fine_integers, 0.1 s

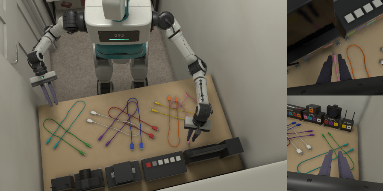R 418 -364 948, 82 29 -50, 34 -94 0, 18. L 627 373 898, 30 -5 -95, -19 -98 -1, 18. Base. Camera 906 24 2255, -37 7 -93, 5 100 5
41818,-36376,94763,-25419,-4408,-14713,1777,62734,37271,89800,30646,-2980,4854,1807,0,0,0

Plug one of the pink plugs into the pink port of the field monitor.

41817,-36363,94772,-25424,-4413,-14715,1777,62510,37719,86999,30635,-2992,4860,1807,0,3,2
